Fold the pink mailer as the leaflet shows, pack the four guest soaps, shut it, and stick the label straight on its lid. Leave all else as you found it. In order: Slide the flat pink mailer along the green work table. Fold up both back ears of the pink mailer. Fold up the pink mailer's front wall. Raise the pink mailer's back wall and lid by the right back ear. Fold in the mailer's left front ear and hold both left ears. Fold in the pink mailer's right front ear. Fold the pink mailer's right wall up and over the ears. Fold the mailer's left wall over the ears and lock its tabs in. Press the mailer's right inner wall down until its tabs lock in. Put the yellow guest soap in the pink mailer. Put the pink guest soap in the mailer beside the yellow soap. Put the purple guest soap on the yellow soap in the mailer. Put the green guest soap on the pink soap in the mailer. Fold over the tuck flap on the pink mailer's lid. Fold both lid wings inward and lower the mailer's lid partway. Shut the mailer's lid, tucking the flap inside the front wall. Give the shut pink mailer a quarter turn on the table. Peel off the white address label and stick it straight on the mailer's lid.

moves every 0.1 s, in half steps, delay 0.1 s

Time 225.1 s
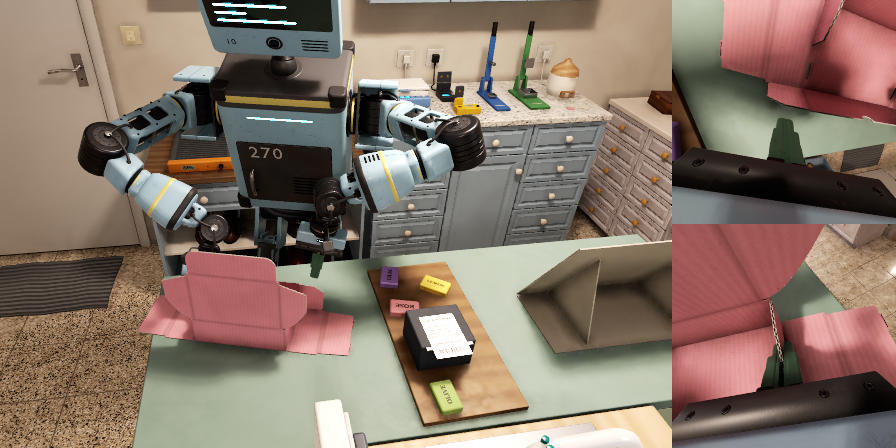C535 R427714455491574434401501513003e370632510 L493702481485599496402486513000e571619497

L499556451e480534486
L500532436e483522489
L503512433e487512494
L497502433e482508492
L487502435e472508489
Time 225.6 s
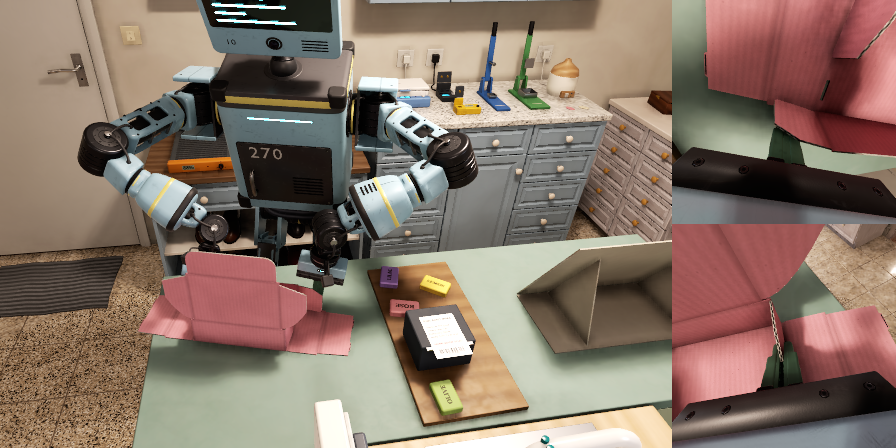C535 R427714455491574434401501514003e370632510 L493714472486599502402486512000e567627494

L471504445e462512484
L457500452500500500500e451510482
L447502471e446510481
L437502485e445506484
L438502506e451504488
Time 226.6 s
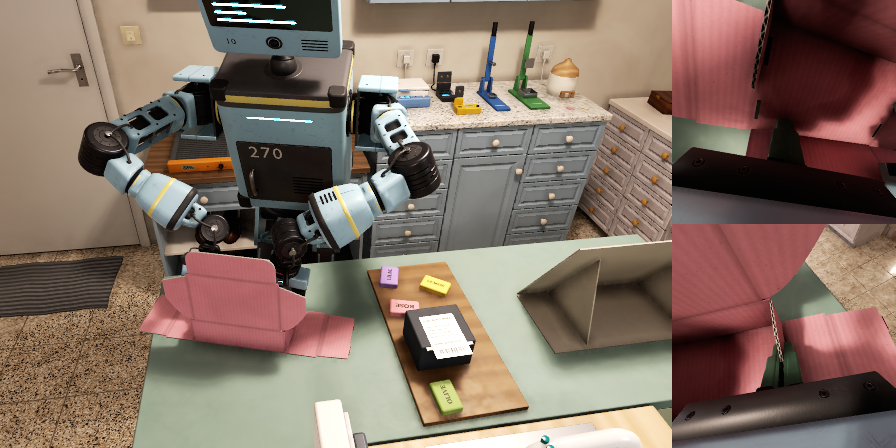C535 R427714455491574434401500514003e370632510 L471714465486599501402486512000e546629487

hold
hold
hold
L501478463489500498500
L504454430475498494510
L508440435464496494500
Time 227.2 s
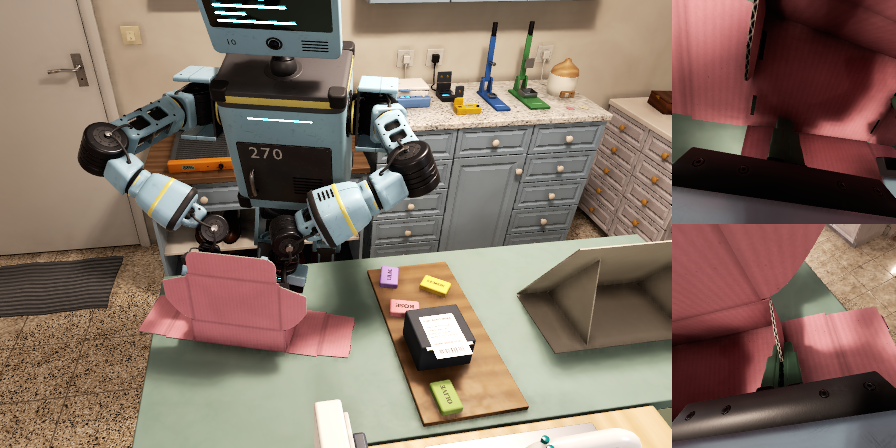C535 R427714455491574434401501513003e370632510 L470712464487599498402487513000e545628487

L515440458454496498517e510436511
L519452472451496499500e516440513
L522468479451496499508e512460510
L524486483451498499500e508484505
L524500485453498500503e509504501
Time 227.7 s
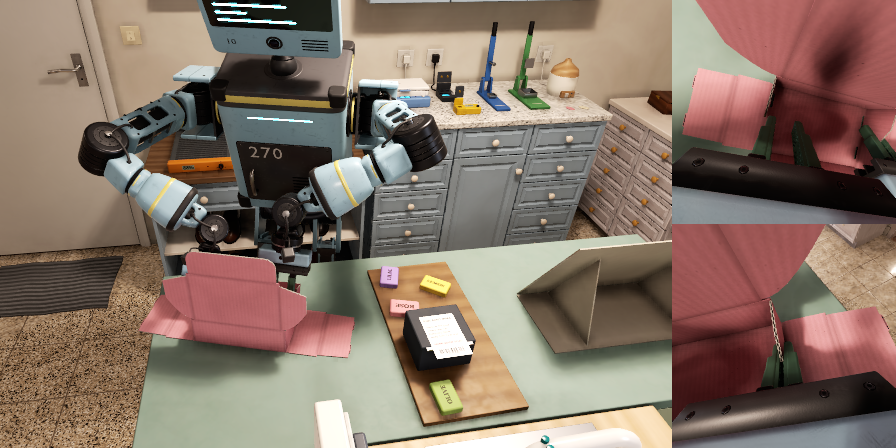C535 R427714455491574434401501513003e370632510 L475698452491590457401496513025e547614490

L520522491462498501500e502528495
L515546494473500501500e497548491
L505554492485500501500e500560489
L500550489496500499496e504560492
L500538487e501542496
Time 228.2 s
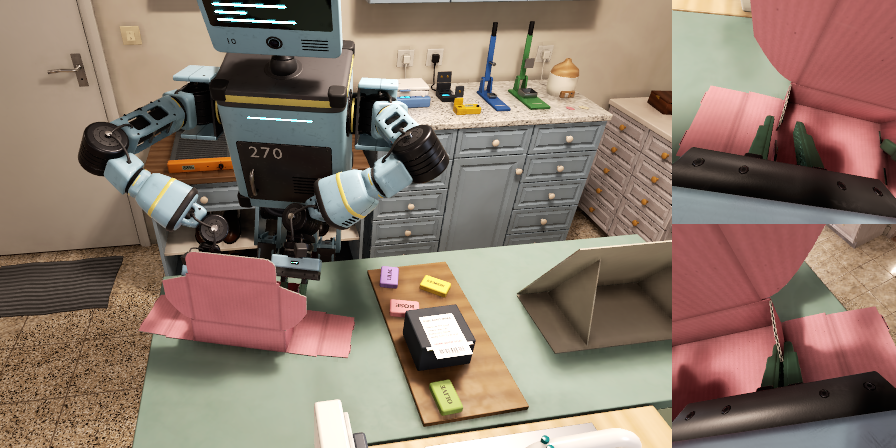C535 R427714455491574434401501513003e370632510 L479705450491572431401500513028e548623488

L499522485500500500495
L496516484
L497516480500500500496
L496524478
L497528480500500500494
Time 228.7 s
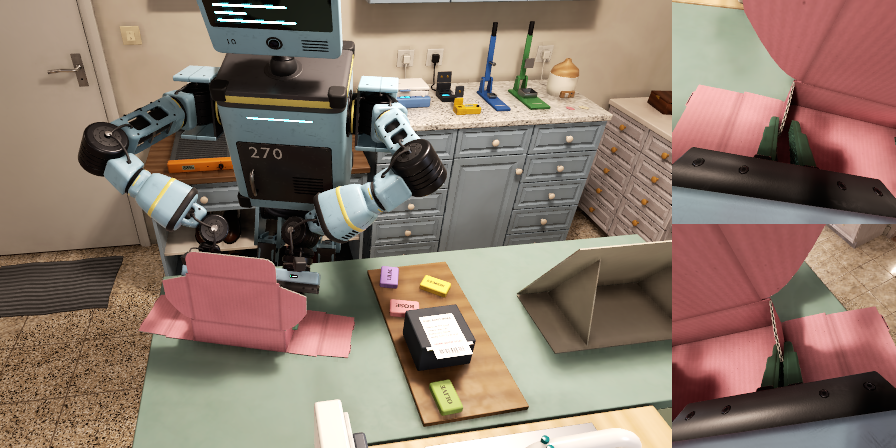C535 R427714455491574434401501513003e370632510 L479711447491572431401500513015e548629488

L498524490
L501520497498500501496
hold
L500518500496502499497
hold
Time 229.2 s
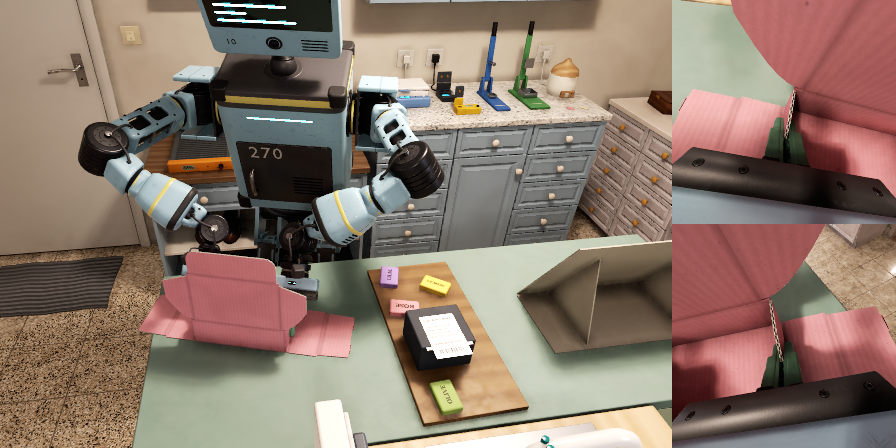C535 R427714455491574434401501513003e370632510 L479712443492573432401500512004e547630487

L499516503
hold
hold
R499518503504498501514 L499516503496502501504
hold
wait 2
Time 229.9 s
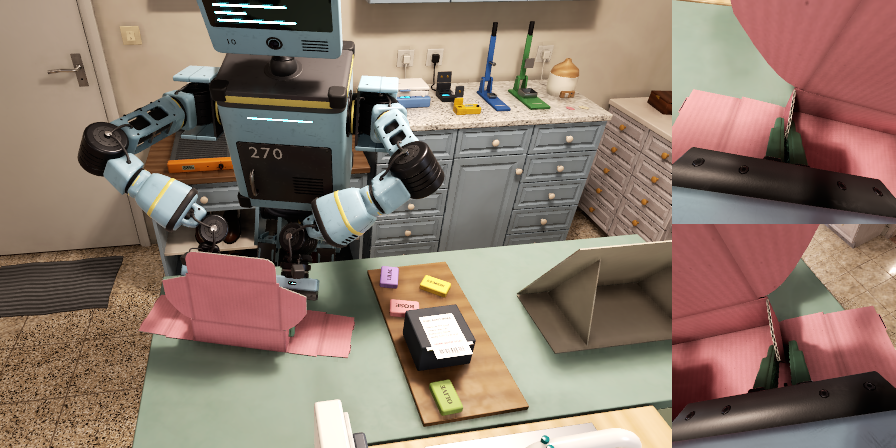C535 R426714455491575434401500513016e370632510 L479712443492573432401500512002e547630487

hold
hold
R504492499506500498504
R502452499512502498500
R497430497518502498495e489438510
R499446503528500494500e493442511
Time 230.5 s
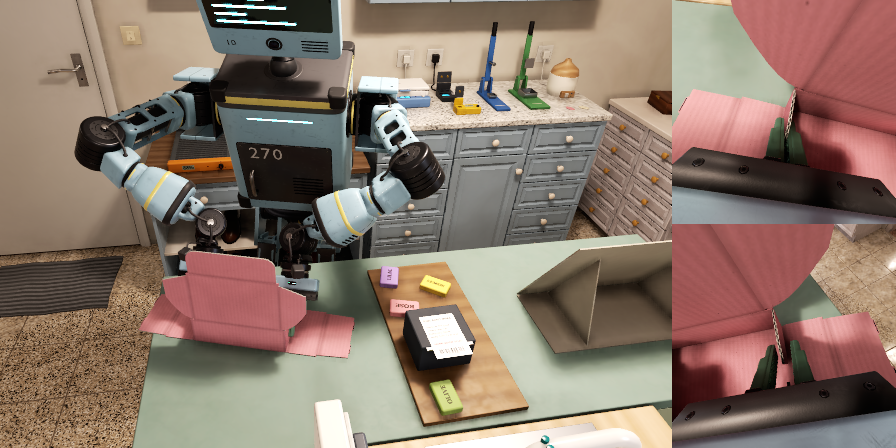C535 R427707455491579439401500514020e369628511 L479712443492573432401500512002e547630487

R499466504533500492495e497460510
R501468504533500492500
R501474508534500494497
R501478515536500493500
R495484534532498488497
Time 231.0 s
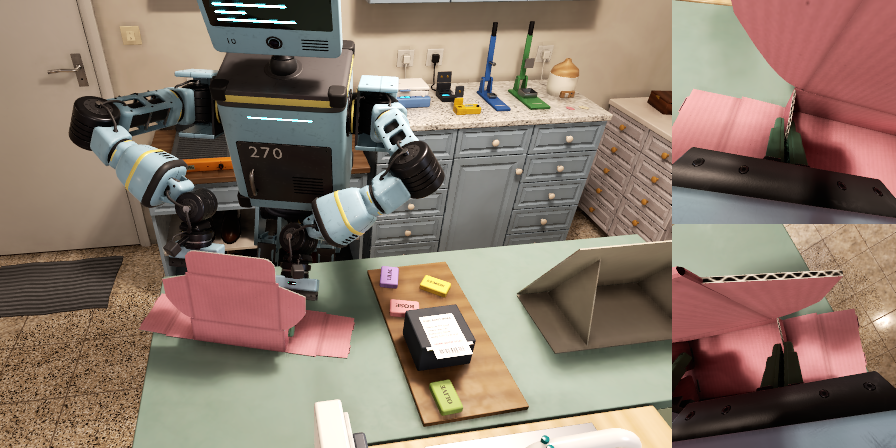C535 R427697457497594465401502514003e368617513 L478712443492573433401500513002e547630488

R486492561521498482500e450498531
R480500584515500482500e437500542
R482508596514500486500e441504543
R490514600516498490500e452506539
R494520600517498494500e464508530
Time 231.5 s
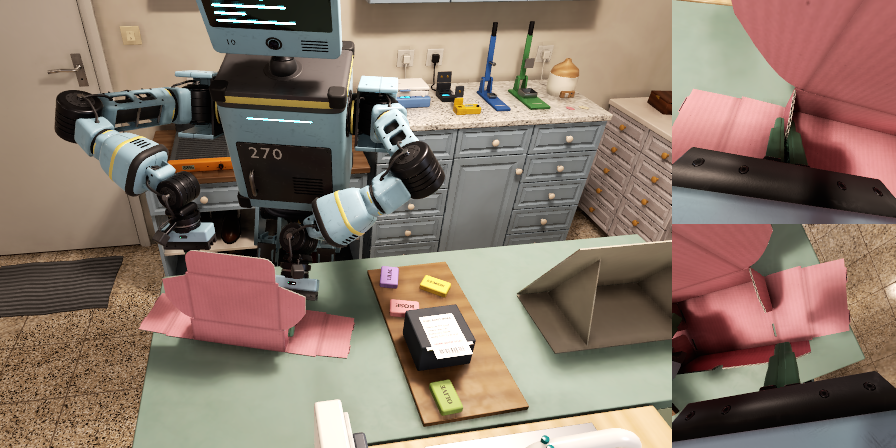C535 R423696477511598483402513514000e355617522 L478712443491573433401500513002e547630487

R498540586518498498500
R499570562521498499500
R498576518515498499500
R492566471
R484542446502500499500e515522484
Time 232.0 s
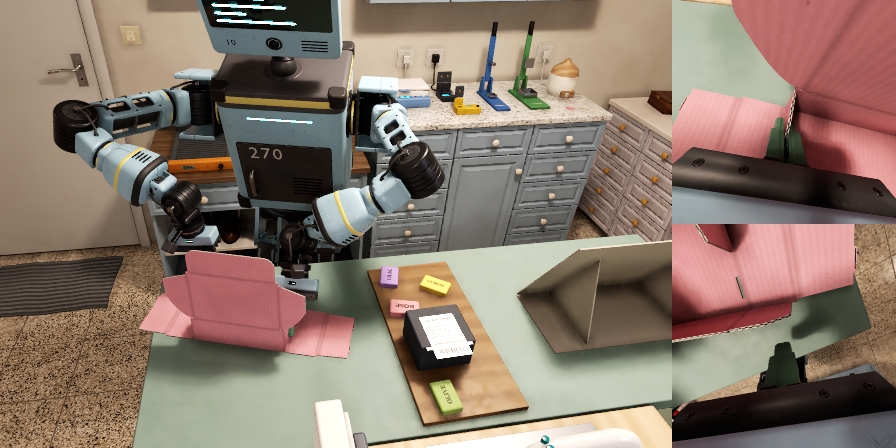C535 R422711492514599497402514514000e351624524 L478712443491573433401500513002e547630487

R480518439e513508489
R483504436
R489500436
R503502437
R520502439
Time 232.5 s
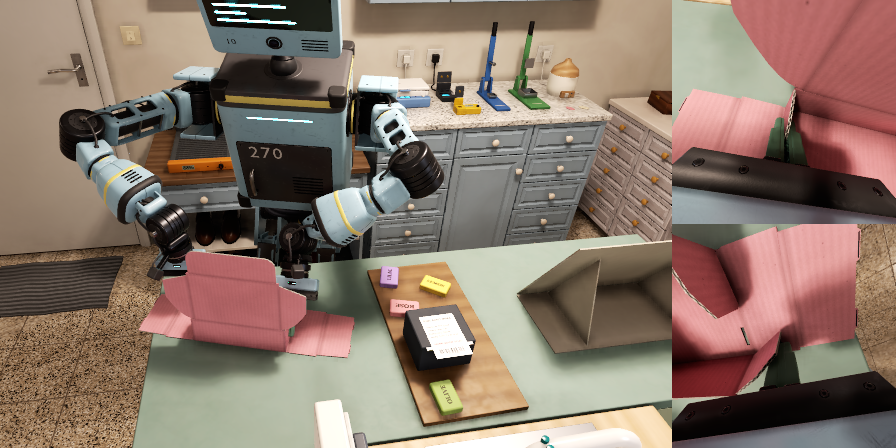C535 R418714475514599498402514514000e355628520 L479712443492574433401500512002e547630487

R537500450
R551500464e550502467
R559502481e548498469
R563502496e544500475
R558500513e532498484
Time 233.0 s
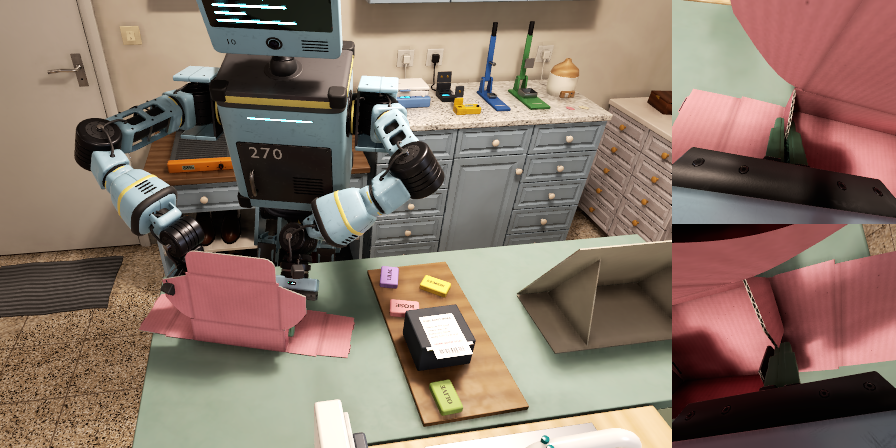C535 R430715466514599498402514515000e367630512 L478712443492574433401500512002e547630487

R552500530e522494490
R536502534
hold
R503500503
hold
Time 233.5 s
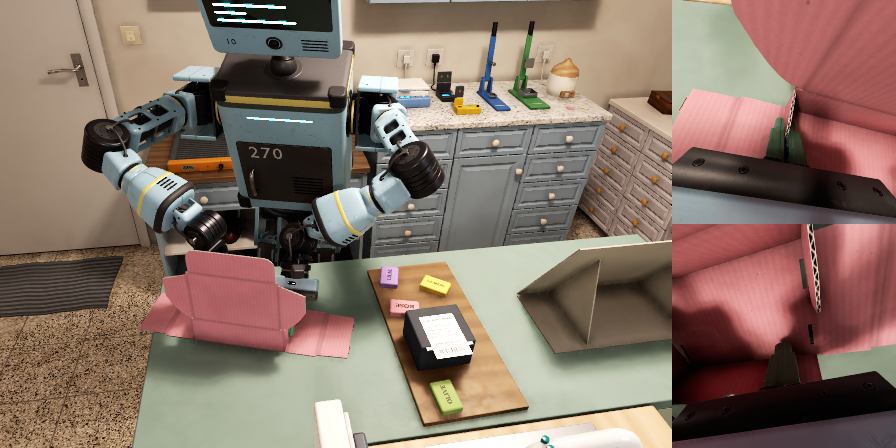C535 R440714471514599498402514514000e372629509 L478712443491574433401500513002e547630487

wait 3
R502500499
hold
hold
R500500500
hold
hold
R489474464493500505500
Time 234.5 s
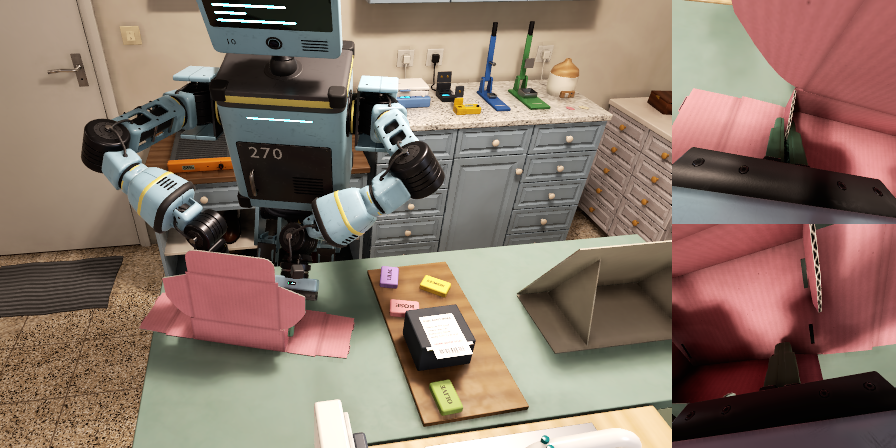C535 R440714472514599498402514514000e372629509 L478712443491574433401500513002e547630487

R476448434487500511500
R467428444490500512500
R455426472497500510500e486452514
R430448489503502508500e468462522
R407480502507500508500
